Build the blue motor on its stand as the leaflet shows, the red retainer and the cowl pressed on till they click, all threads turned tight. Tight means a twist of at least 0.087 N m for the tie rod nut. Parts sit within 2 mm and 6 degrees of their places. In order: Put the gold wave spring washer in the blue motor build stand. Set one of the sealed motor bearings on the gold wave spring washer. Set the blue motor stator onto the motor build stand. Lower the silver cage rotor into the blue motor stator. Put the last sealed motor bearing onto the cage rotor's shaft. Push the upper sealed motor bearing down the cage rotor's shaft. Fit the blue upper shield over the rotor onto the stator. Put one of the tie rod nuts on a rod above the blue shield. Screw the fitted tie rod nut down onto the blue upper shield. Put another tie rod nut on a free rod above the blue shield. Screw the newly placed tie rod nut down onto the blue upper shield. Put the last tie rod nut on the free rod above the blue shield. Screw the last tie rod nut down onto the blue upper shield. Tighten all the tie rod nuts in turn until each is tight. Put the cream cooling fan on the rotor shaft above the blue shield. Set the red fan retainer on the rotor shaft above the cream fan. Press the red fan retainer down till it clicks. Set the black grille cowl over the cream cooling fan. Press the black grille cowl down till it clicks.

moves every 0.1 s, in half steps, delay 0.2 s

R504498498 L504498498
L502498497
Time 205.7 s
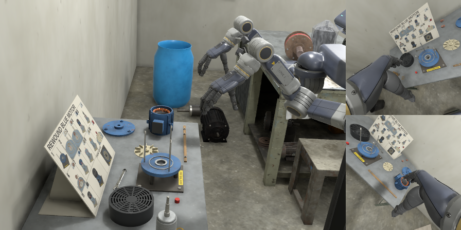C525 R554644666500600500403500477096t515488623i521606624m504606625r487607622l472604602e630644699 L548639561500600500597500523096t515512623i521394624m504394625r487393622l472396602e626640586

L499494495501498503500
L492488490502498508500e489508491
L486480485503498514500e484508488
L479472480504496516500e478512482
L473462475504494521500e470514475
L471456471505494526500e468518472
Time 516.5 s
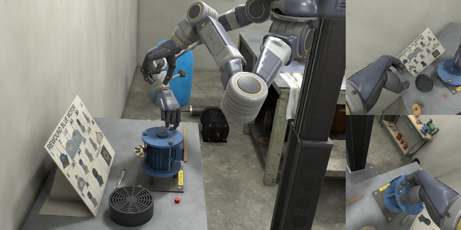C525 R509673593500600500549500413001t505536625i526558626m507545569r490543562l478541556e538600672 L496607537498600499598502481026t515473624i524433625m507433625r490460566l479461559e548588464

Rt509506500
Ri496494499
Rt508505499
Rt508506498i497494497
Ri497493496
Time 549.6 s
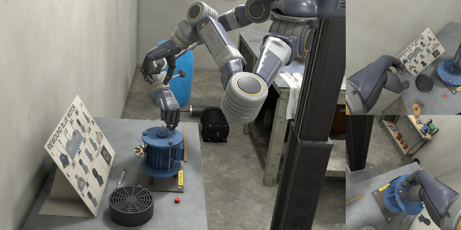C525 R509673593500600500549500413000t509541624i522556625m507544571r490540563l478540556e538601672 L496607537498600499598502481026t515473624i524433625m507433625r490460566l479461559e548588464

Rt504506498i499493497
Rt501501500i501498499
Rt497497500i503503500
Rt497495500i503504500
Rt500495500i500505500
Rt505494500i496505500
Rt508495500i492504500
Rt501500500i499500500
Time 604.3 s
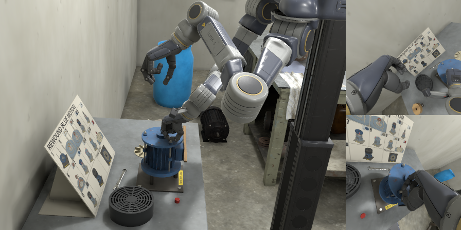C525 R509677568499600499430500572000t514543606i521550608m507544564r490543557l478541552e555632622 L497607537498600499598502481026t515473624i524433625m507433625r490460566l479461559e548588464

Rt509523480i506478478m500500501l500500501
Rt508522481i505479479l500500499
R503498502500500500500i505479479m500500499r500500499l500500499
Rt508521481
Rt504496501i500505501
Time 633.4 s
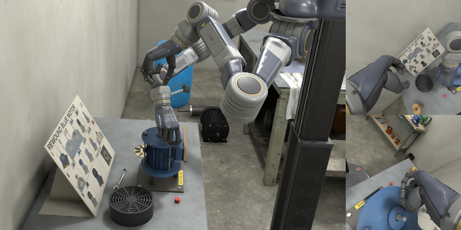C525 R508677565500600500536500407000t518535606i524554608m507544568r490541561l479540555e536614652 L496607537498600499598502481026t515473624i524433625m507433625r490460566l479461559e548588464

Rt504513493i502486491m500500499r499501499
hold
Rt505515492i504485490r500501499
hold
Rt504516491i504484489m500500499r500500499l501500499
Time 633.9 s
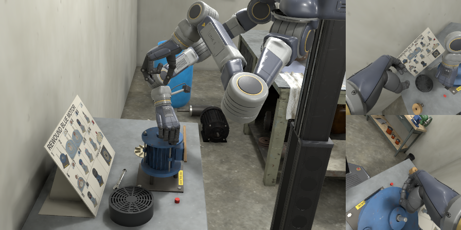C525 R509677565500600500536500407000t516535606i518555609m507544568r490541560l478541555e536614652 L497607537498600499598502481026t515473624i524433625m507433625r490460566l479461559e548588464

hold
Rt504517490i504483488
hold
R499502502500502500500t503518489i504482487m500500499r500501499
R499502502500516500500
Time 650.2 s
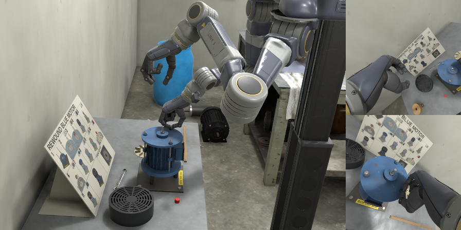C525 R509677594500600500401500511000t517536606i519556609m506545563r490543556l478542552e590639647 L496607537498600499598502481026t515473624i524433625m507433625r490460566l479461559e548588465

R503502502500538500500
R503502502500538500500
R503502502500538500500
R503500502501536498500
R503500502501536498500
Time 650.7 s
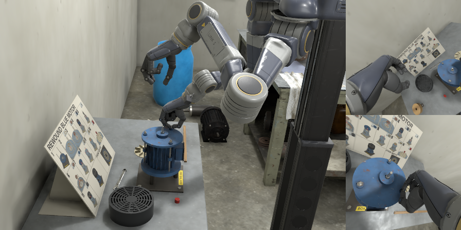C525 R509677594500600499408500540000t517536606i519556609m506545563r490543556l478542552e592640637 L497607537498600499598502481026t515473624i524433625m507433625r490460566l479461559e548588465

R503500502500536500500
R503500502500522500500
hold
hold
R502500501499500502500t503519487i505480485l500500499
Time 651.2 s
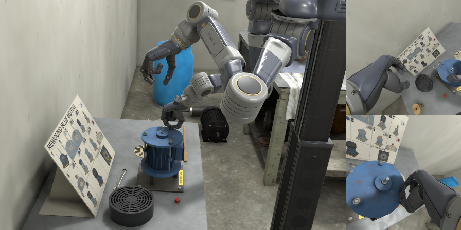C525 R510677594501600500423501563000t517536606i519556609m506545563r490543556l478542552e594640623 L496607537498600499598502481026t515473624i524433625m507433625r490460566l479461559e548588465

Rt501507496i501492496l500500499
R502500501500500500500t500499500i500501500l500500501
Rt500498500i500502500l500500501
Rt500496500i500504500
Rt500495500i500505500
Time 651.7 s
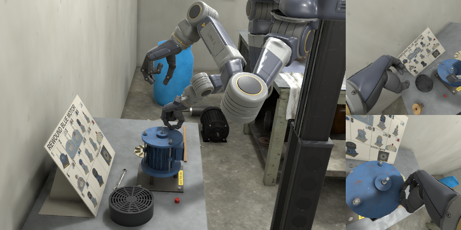C525 R510677594501600500423501564000t517536606i518557609m506545563r490543556l478542551e594640622 L497607537498600499598502481026t515473624i524433625m507433625r490460566l479461559e548588465

Rt500495500i499506499m500499505r500498503l501498503
Rm500500506r500499503l501499502
Rt500499500m500500506r500498506l501498505
Rm500500506r500499503l500500503
Rm500499505l500500503
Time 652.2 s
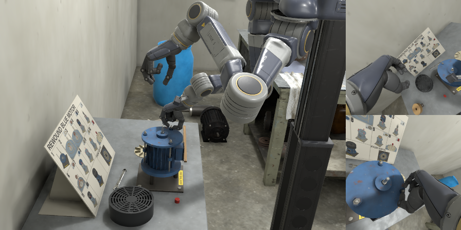C525 R509677594501600500423501564009t517530606i518564608m506545568r490542559l478540554e594640622 L496607537498600499598502481026t515473624i524433625m507433625r490460566l479461559e548588465

Rm500499504r500500502l500500502
Ri500499500r500500503
Rr500500502
Rr500500502l501500501
R503500502500494500500r500500502
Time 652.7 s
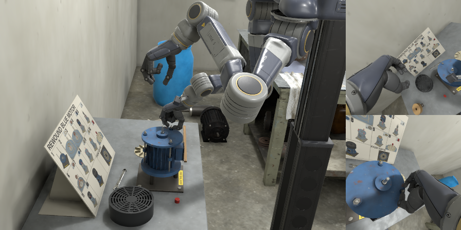C525 R509677594501600500423501564008t517530606i518564608m506544574r490541563l478540558e594640622 L496607537498600499598502481026t515473624i524433625m507433625r490460566l479461559e548588465

R502500504500470500500
R501500503500444500500r500499501l500500501
R501500503499432502500
R501500503497430501500e485488598
R501498503498430499500
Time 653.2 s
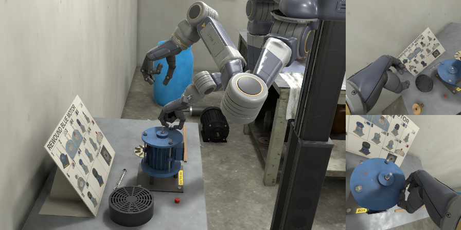C525 R509677594501600500408500539008t517530606i518564608m506544574r490540566l479540559e592641633 L496607537498600500598502481026t515473624i524433625m507433625r490460566l479461559e548588464

R502498501500432500500
R501500498500430500500
R500500500498430499500
R500498500498430499500
R500500500497432501500
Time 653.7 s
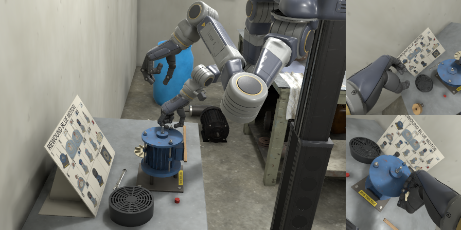C525 R509678594501600501404501473008t517530606i518564608m506544574r490540566l479540560e588636657 L497607537498600499598502481026t515473624i524433625m507433625r490460566l479461559e548588465

R502500501497432501500e436448569
R502500501500430500500
R503500499500430500500
R504500498498430499500
R501500498498432499500e424442515
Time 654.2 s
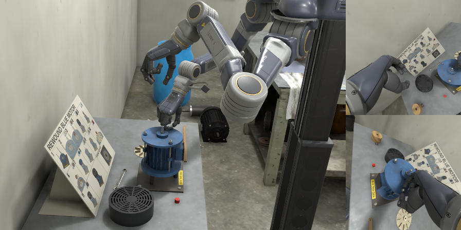C525 R509677594500600501441501419008t517530606i518564608m506544574r490540566l479540560e572623676 L496607537498600499598502481026t515473624i524433625m507433625r490460566l479461559e548588465

R501498498498436499500
R504498498498460499500
R505498499500486500500
R506500501500498500500
hold
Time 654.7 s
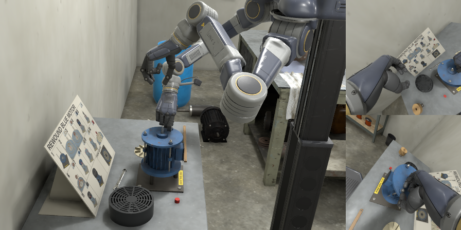C525 R508677593500600501487501401008t517530606i518564608m506544574r490540566l479540560e554609680 L496607537498600499598502481026t515473624i524433625m507433625r490460566l479461559e548588464

hold
hold
Rt500504500i500496500
Rt500505500i500495500
Ri500495500
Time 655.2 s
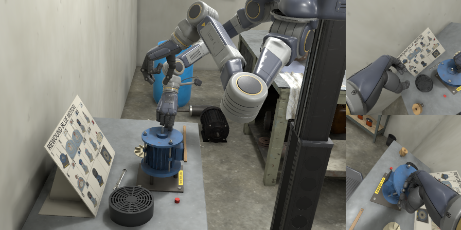C525 R509677593500600501488501401008t517530606i518564608m506544574r490540566l479540560e554609680 L497607537498600499598502481026t515473624i524433625m507433625r490460566l479461559e548588464

Ri501495500
hold
R502498501t500501500i500500499
Rt500502500i500500499
Rt501507496i502489494m500500499r500500499l500500499
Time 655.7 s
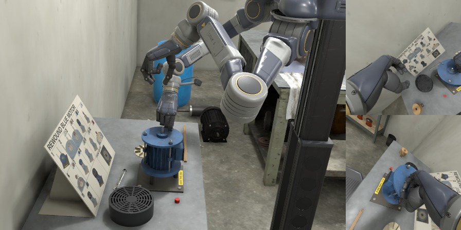C525 R509677593500600501488501401001t517535606i518559609m506544574r490540566l479540560e554609680 L496607537498600499598502481026t515473624i524433625m507433625r490460566l479461559e548588464

Rt502511493i503485492m500500497r500500497l500500497
Rt501508495i502488494
Rt501510494i502487493m500500497r500500497
Rm500500497r500501498l501501498
Rt501511493i502487492m500500497r500501498
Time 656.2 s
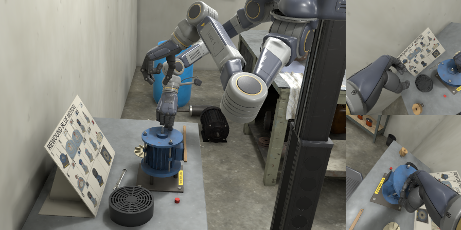C525 R509677593500600501488501401000t518536606i518557608m506544571r491540563l478540557e554609680 L496607537498600499598502481026t515473624i524433625m507433625r490460566l479461559e548588464

Rt502513493i499486492l500501498
Rt503513492i499486491r499501498
hold
Rt503515491i504484489m500500499
hold
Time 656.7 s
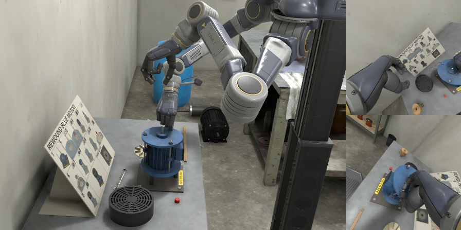C525 R509677593500600501488501401000t517536606i518556609m506544568r490541560l478541555e554609680 L497607537498600499598502481026t515473624i524433625m507433625r490460566l479461559e548588464

hold
Rt503517490i504483488m500500499r500500499l501500499
hold
Rt503518489i504482487r500501499
hold
Rt503519488i504481486m500501499r500501499l500500499
hold
Rt503520487i504480485
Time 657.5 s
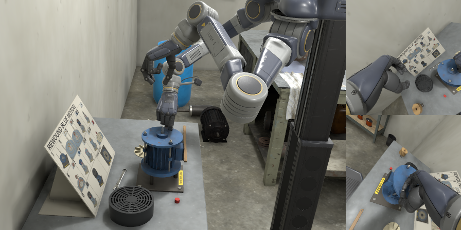C525 R509677593500600501488501401000t517536606i519556609m506544566r490542559l479541554e554609680 L496607537498600499598502481026t515473624i524433625m507433625r490460566l479461559e548588464

hold
Ri505479484m500500499r500500499
Rt504521486i505478483
hold
Rt504522485i505478482l500501499
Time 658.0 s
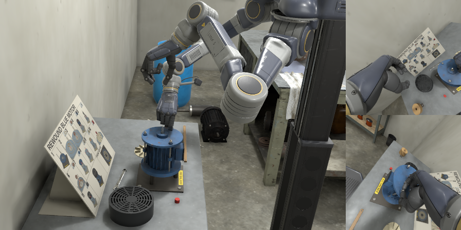C525 R509677593500600501488501401000t517536606i519556609m506545565r490542558l478541553e554609680 L497607537498600499598502481026t515473624i524433625m507433625r490460566l479461559e548588464

hold
Rt504523484i506477481m500500499r500501499
R502502501500502500500
R502502501500516500500t504524483i505476480
R501502503499530502500
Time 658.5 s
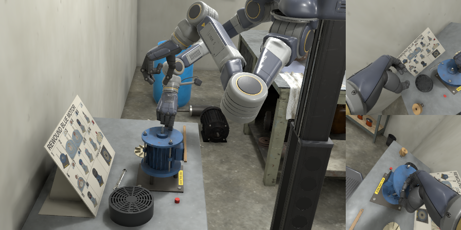C525 R509677593500600501487501401000t517536606i519556609m507545564r490543557l478542552e554609680 L496607537498600499598502481026t515473624i524433625m507433625r490460566l479461559e548588464

R501502503499536502500t504525482i506475479m500500499r500500499l500500499
R502502504500538500500
R501502503500538500500
R501502503500538500500
R502502504500538500500
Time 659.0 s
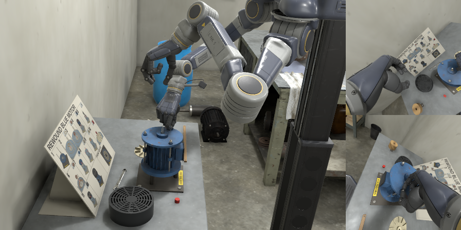C525 R509677593500600501460500409000t517536606i519557609m507545563r490543556l478542551e560613681 L497607537498600499598502481026t515473624i524433625m507433625r490460566l479461559e548588464

R502502504500538500500
R501502503500538500500
R501502503500538500500
R501500503500540500500
R501500503500540500500
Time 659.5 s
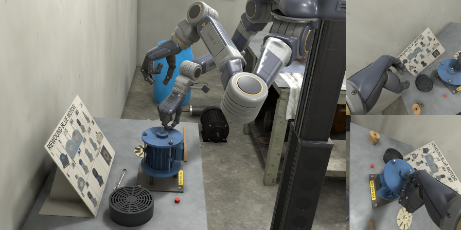C525 R509677593500600500430500428000t517536606i519557609m507545563r490543556l478542551e572623676 L497607537498600499598502481026t515473624i524433625m507433625r490460566l479461559e548588465

R501502503500538500500
R502502504500538500500
R502500504500538500500
R501500503500538500500
R502500504500538500500
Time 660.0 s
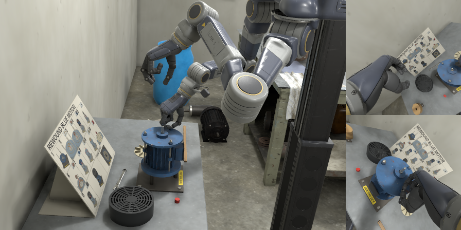C525 R509677594500600500411500455000t517537606i519557609m507545563r490543556l478542551e584632665 L497607537498600499598502481026t515473624i524433625m507433625r490460566l479461559e548588465

R502500504500534500500
R501500503500520500500
hold
hold
R501500503500500500500
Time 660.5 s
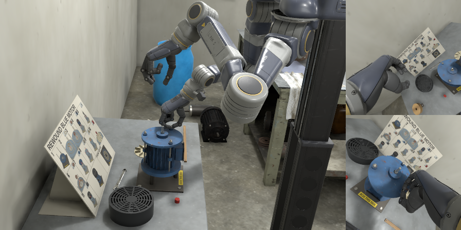C525 R509677594500600500401500484000t517536606i519556609m507545563r490543556l478542551e588636656 L497607537498600499598502481026t515473624i524433625m507433625r490460566l479461559e548588465

hold
hold
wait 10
Rt505524483i506475478
hold
hold
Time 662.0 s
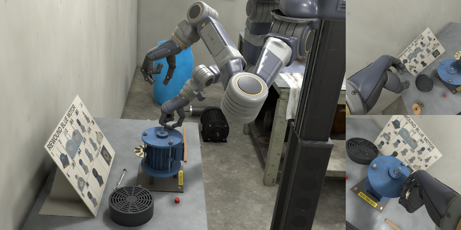C525 R509677594501600500401501485000t517536606i519556609m507545563r490543556l478542551e588636655 L497607537498600499598502481026t515473624i524433625m507433625r490460566l479461559e548588465

hold
hold
hold
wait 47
R503502502500516500500
R503502502500532500500
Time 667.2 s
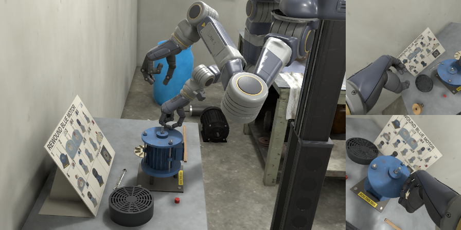C525 R509677594501600500401501485000t518536606i519556609m507545563r490543556l478542551e588636655 L497607537498600499598502481026t515473624i524433625m507433625r490460566l479461559e548588465

R503502502500536500500
R503502502500536500500
R503502502500538500500
R503502502498538499500
R503502502498536499500
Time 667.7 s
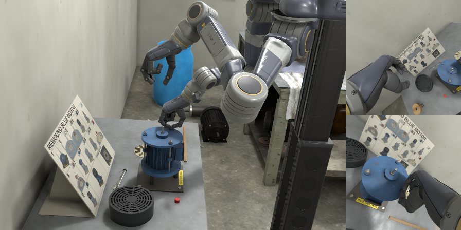C525 R509677594500600500401500510000t518536606i519556609m507545563r490543556l478542551e590638648 L496607537498600499598502481026t515473624i524433625m507433625r490460566l479461559e548588465

R503502502500536500500
R503502502500538500500
R503502502500536500500
R505502503500522500500
hold
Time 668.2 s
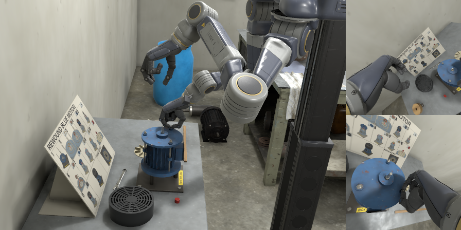C525 R509677594500600499410500544000t515536606i519556609m507545563r490543556l478542551e592640633 L496607537498600499598502481026t515473624i524433625m507433625r490460566l479461559e548588465

R504502505t508524483i506475476
hold
hold
hold
hold
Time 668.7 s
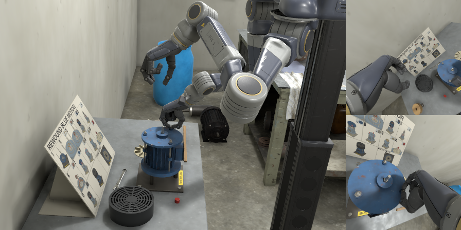C525 R509677594500600499415500553000t515536607i519557609m507545563r490543556l478542551e593640629 L496607537498600499598502481026t515473624i524433625m507433625r490460566l479461559e548588465

hold
hold
R504502505501510498500
R505502503501520498500
R505502503500524500500
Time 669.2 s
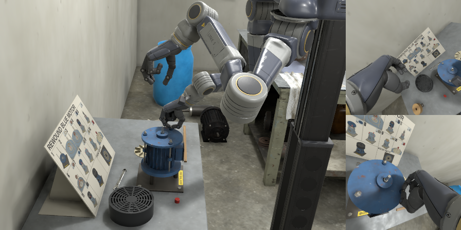C525 R509677594500600499415500553000t515536607i519557609m507545563r490543556l478542551e593640629 L496607537498600499598502481026t515473624i524433625m507433625r490460566l479461559e548588465

R505502503500522500500t509525483i506475477e499498471
R504502505500514500500
hold
hold
hold
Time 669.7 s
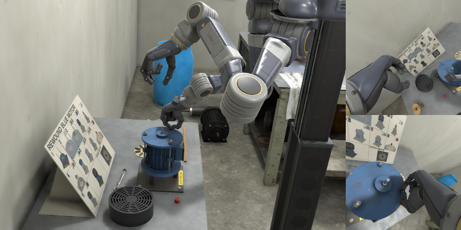C525 R509677593500600500425500566000t513536607i519557609m507545563r490543556l478542551e593640621 L496607537498600500598502481026t515473624i524433625m507433625r490460566l479461559e548588465

hold
Rt511525483
hold
hold
hold
hold
hold
hold
Rt512526482
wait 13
R503500502500500500500
hold
hold
hold
R503500502500500500500
hold
hold
hold
Ri506475478
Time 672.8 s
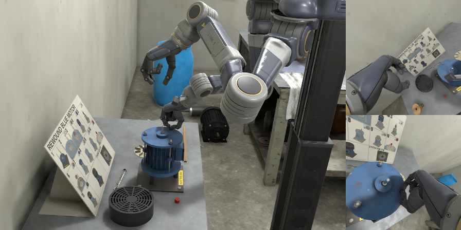C525 R509677593500600500425500566000t514536607i519556609m507545563r490543556l478542551e594640620 L496607537498600499598502481026t515473624i524433625m507433625r490460566l479461559e548588465

Rt507514492i502486490
Rt499500500i500499500
Rt500498500i500502500
R502500501t499497500i499503500
Rt500495500i499505500
Rt501495500i499507499m500499503r500499502l501499502
Rt502497500i499505499m500499507r500499504l500499503
Rt503499500m500498507l501498506
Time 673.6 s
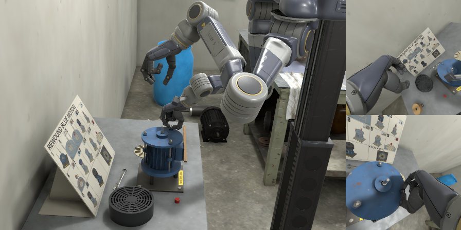C525 R509677593500600500425500566005t514532606i519560609m507545563r490543556l478542551e594640620 L496607537498600499598502481026t515473624i524433625m507433625r490460566l479461559e548588465

Rm500500506r500499507
Rt502500500m500500505r500499505l500500503
Rr500499504l500500502
Rr500500502l500500502
Ri500499500r500500502
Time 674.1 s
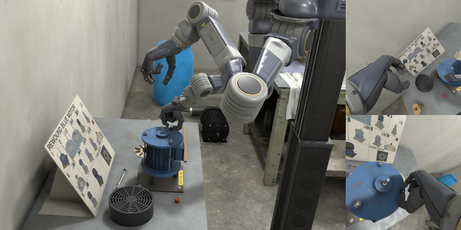C525 R509677593500600500425500566008t517530606i518564608m507543572r490541564l478540557e594640620 L496607537498600499598502481026t515473624i524433625m507433625r490460566l479461559e548588465

R503492502500498500500t500499500i499500500m500500501
R504478505500494500500
R507476509498482499500i500501500l501499501
R506484510498462499500
R506492513500448500500
R504496516500442500500
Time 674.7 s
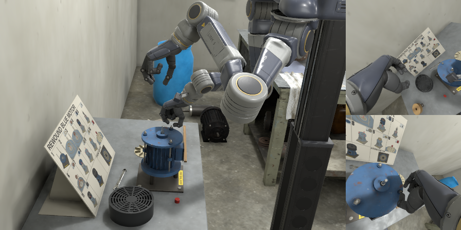C525 R509674594500600500422500563009t517529606i518564608m507543574r490541566l478540559e593640623 L496607537498600499598502481026t515473624i524433625m507433625r490460566l479461559e548588464

R503496518499442502500e486486606
R501494517499442502500
R498492515498442499500
R492490514498442499500
R476490505500448500500
